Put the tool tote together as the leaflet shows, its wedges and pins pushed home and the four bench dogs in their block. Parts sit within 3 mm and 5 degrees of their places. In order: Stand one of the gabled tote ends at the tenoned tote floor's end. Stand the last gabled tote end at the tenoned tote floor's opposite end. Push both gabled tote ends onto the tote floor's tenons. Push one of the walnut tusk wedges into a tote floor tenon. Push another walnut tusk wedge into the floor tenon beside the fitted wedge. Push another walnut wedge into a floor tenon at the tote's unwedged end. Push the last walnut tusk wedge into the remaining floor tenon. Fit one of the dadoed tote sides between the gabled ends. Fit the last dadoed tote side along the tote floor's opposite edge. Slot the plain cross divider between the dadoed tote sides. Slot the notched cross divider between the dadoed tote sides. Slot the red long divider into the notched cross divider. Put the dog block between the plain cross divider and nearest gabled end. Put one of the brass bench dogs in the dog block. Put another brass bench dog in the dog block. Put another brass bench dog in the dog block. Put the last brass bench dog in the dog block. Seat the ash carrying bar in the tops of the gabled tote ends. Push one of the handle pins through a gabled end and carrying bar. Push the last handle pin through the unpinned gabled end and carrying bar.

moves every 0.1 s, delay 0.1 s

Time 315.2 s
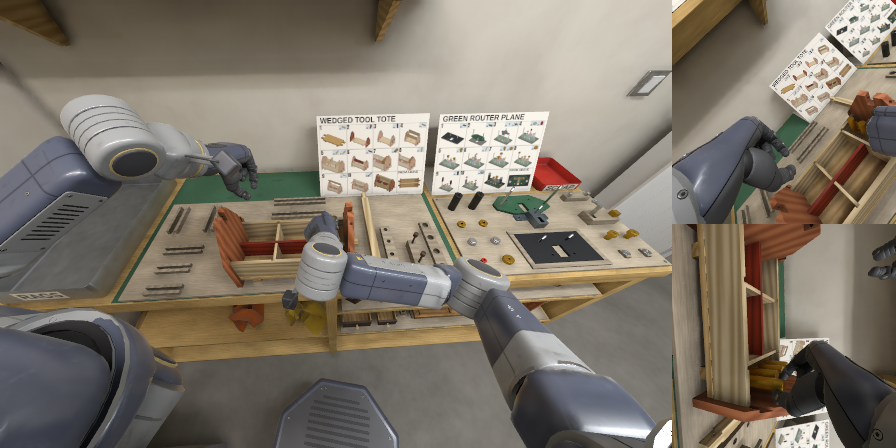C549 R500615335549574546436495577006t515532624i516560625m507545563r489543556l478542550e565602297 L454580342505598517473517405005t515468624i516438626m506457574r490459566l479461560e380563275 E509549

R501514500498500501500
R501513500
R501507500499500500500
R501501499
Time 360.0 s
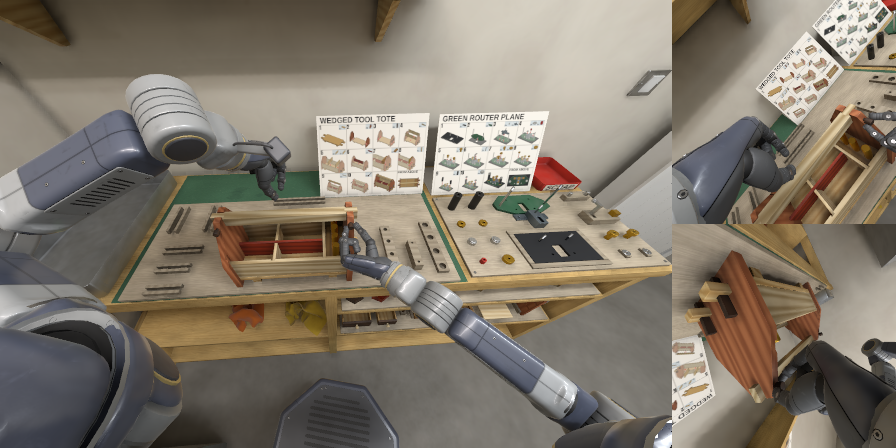C549 R509605336478477595409541489002t516534624i516558625m507545565r490543558l479541553e604617244 L469579341502600508472509404005t515468624i516438626m506457574r490459566l479461560e388555292 E509549

Rt500508498i501492498
Rt500509497i501491497m500500499r499500499l500500499
Rt501511496i502489496
Rt501513496i502487495r500500498
R500500499t501510497i502490497m500500499r500500499
Rt500503499i500497499m499500500r500501500
Rt500499500i500501500m500500501r500500501
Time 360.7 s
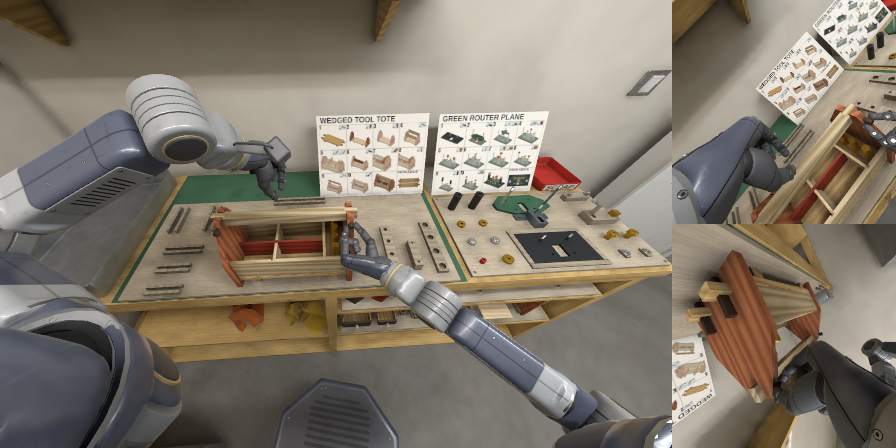C549 R509605336478477595409541489002t516535624i516557625m507545564r490542556l478541552e604617245 L469579341502600508472509404005t515468624i516438626m506457574r490459566l479461560e388555292 E509549

Rt500498500i500502500m500500501
Rt500497500i500503500
Rt500496500i499504500
Rt500493500i499508500m500500502r500499504l500500503
Rt499495500m500497505l500499503
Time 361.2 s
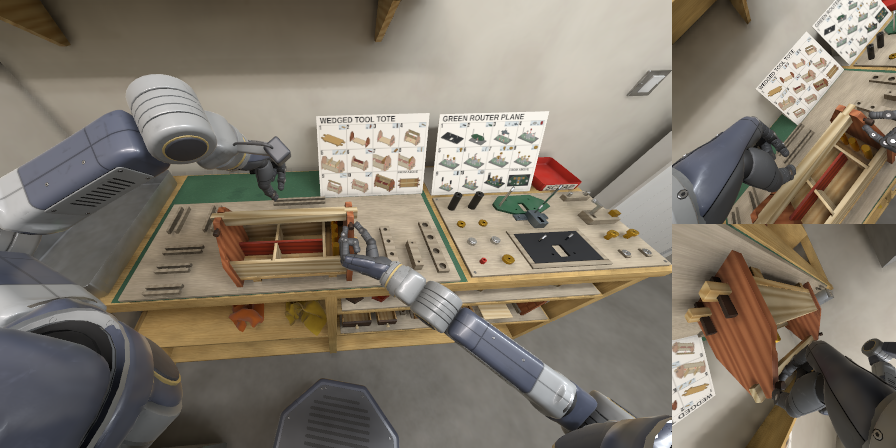C549 R509605336478477595409541489007t516531624i516561625m506545565r490542557l478541552e604617245 L469579341502600508472509404005t515468624i516438626m506457574r490459566l479461560e388555291 E509549

Rm500499504
Ri500501500r500500502l501498503
R501499496m500500502r500500502l501499503
R501499486m500500502l501499503
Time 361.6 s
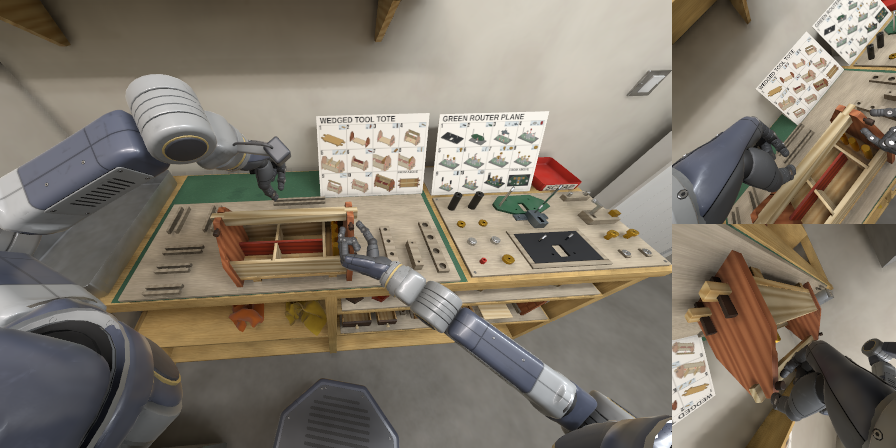C549 R509605336478477595409541489014t515526624i515568626m507544569r490541561l478540555e604617245 L469579341502600508472509404005t515468624i516438626m506457574r490459566l479461560e388555292 E509549

R503498474t500496501i500504500m500500502r500500502l500500502
R511495464t500487501i500513500m500500502r500500502l500500502
R517491459t500480500i500520500m500500502
R517491465t500482500i500517500m500500503r500499501
